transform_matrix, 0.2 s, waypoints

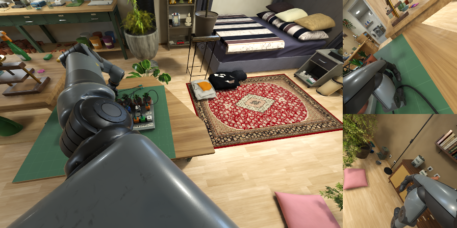R 391 -338 298, -1 0 -100, -20 -98 0, 28, tips 17 16 108, 27 77 109, 6 44 75, -13 40 67. L 240 777 4, 0 1 -100, 88 -47 -1, 8, tips 17 -29 107, 25 -63 109, 6 -44 75, -13 -40 67. Base. Head 43 54. Camera 103 50 623, 42 40 -81, 68 -73 0
right matrix: 0.980 -0.201 -0.009 0.391 -0.201 -0.980 0.001 -0.338 -0.009 0.001 -1.000 0.298; gripper: 0.028; thumb: 0.017 0.016 0.108; index: 0.027 0.077 0.109; middle: 0.006 0.044 0.075; ring: -0.013 0.040 0.067
left matrix: 0.471 0.882 -0.001 0.240 0.882 -0.471 0.011 0.777 0.010 -0.006 -1.000 0.004; gripper: 0.008; thumb: 0.017 -0.029 0.107; index: 0.025 -0.063 0.109; middle: 0.006 -0.044 0.075; ring: -0.013 -0.040 0.067
base: 0.000 0.000 0.000
head: 0.752 0.951

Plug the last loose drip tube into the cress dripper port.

right matrix: 0.980 -0.201 -0.010 0.391 -0.201 -0.980 0.001 -0.338 -0.010 0.001 -1.000 0.298; index: 0.026 0.077 0.108
left matrix: 0.471 0.882 0.001 0.240 0.882 -0.471 0.013 0.777 0.011 -0.005 -1.000 0.000; thumb: 0.017 -0.030 0.107; middle: 0.006 -0.044 0.074; ring: -0.013 -0.041 0.067
